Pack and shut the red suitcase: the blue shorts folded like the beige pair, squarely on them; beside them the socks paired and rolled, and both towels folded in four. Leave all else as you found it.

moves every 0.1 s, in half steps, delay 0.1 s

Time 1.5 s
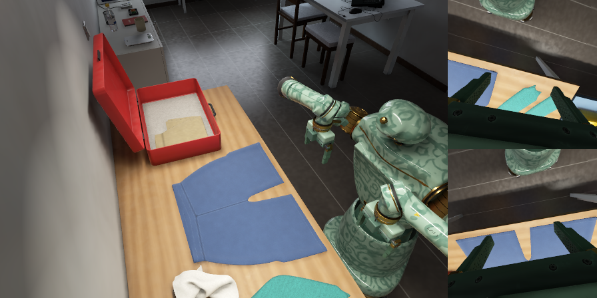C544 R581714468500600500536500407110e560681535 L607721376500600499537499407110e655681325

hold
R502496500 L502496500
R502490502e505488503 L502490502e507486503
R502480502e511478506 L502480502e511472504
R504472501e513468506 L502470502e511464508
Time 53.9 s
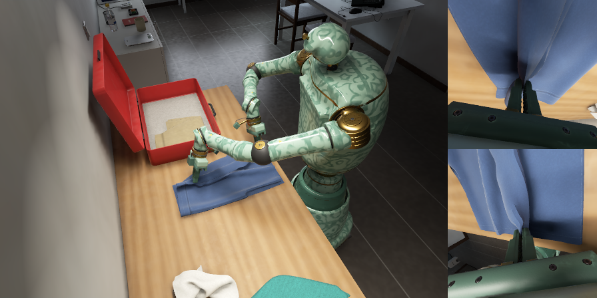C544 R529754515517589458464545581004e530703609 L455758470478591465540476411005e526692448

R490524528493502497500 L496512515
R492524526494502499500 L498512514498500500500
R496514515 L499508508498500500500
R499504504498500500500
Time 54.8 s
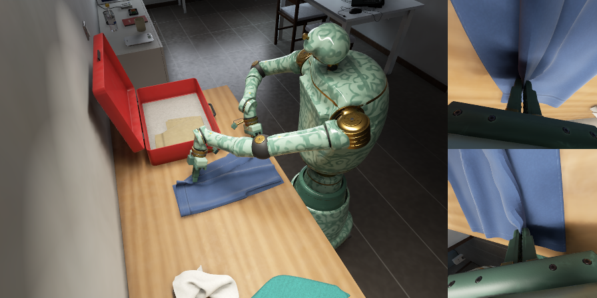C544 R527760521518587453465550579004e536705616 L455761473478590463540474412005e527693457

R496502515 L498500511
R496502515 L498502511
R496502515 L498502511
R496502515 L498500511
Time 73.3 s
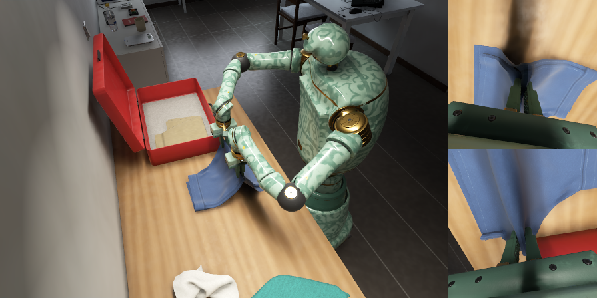C544 R489738509500600500406500467012e511672577 L505739461500600500406500467008e545697402

L500490500
R500498500
hold
hold
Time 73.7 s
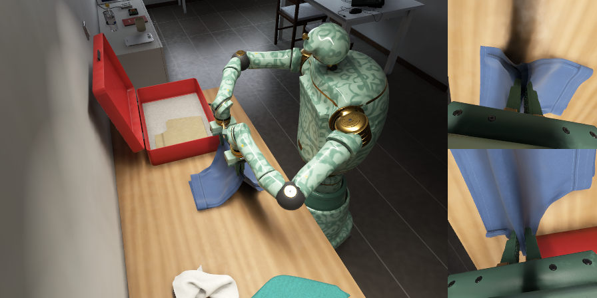C544 R489736509500600500405500467012e511670577 L505736461500600500405500468008e544695402

hold
R502500502
hold
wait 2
R500478500498500502500 L500478500498500502500
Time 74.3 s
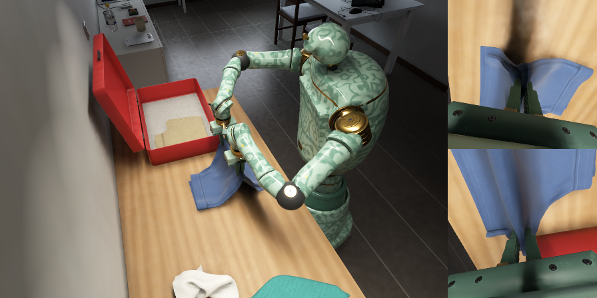C544 R489737509500600500406500467012e511670577 L505737461500600500405500468008e544695402

R498456500499500504500 L500458500499500504500
R498446500499500506500 L500448498499500506500
R498450500 L500450498497500505500
R498450498499500504500 L498450498497500505500
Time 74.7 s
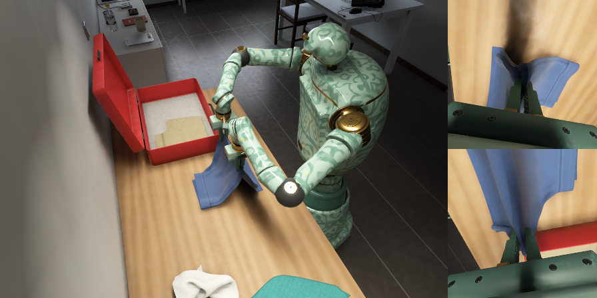C544 R488728509497600499406496467012e511666579 L505728461497600499405497468008e543690401

R498450498499500504500e503478506 L498448500499500504500
R498448500499500504500 L498448498499500504500
R498448500499500506500 L498450498499500504500
R498450500499500506500 L498450498499500504500
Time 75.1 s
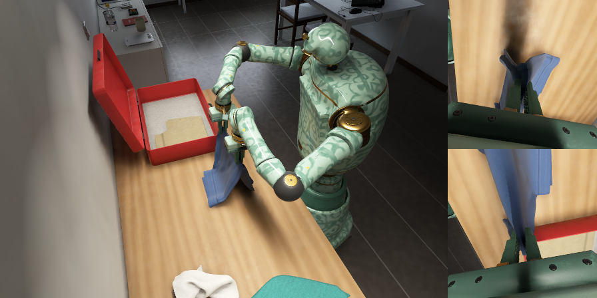C544 R487717509494600498406493467012e512660580 L504717461493600498406493468008e541681400

R498450498499500504500 L500448498497500505500e494466501
R498450498499500504500 L500448500497500505500
R498448500499500506500 L498450500499500506500
R496448501499500506500 L498450498499500506500
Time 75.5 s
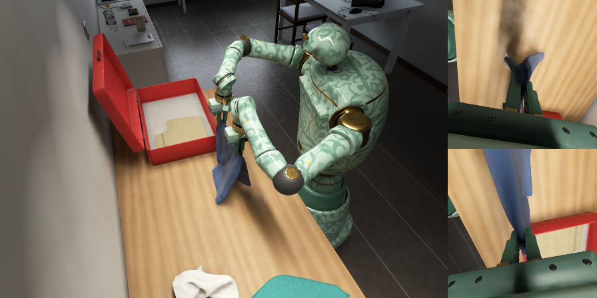C544 R487707509490599496406489467012e513654580 L504707461490599496406489468008e540674401

R496450499499500504500 L498450498497500505500
R489454496499500506500 L489452498497500507500
R483458495497500509500 L483456495497500509500
R481460493497500509500 L481458493497500509500
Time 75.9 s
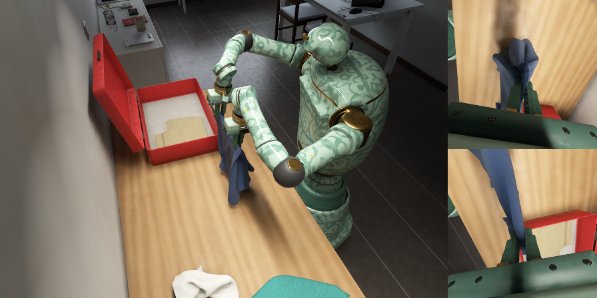C544 R485696508485599495407484468012e514648580 L502697460485599495407484468007e540665401

R479460493497500509500 L479460493497500509500
R479460493496500511500 L479460493498500511500
R479458493496500511500 L479458493498500511500
R479458493498500511500 L479458493498500511500
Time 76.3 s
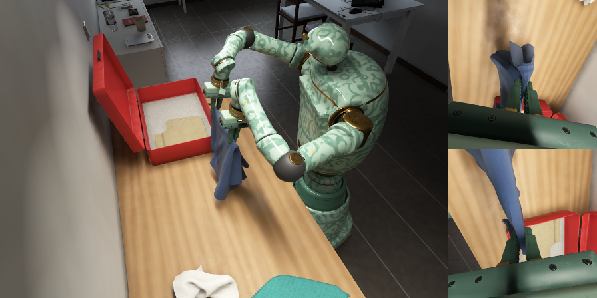C544 R480688507478597492408477468012e516644579 L497688458479597493408478468007e540660402

R479458493497500509500 L479458493496500511500e503466506
R479460493497500509500 L479458493496500511500e503468506
R479460493498500511500 L481458495497500509500e503478504
R481458493498500511500 L481458493497500509500e498482511
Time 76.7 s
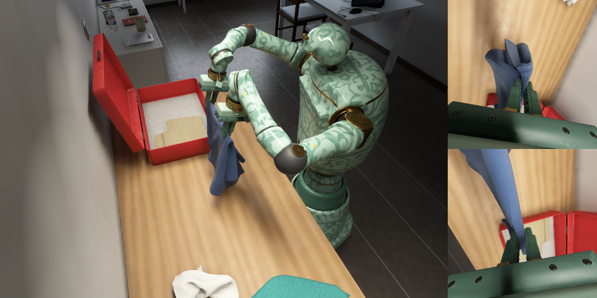C544 R475679505472596491410471469012e517640577 L492680457472596490409471469007e540654403

R481458493497500509500 L481458493498500511500
R479458493495500509500 L479458493498500511500
R481464493495500509500 L481462495498500511500
R487476496499500506500 L487474496
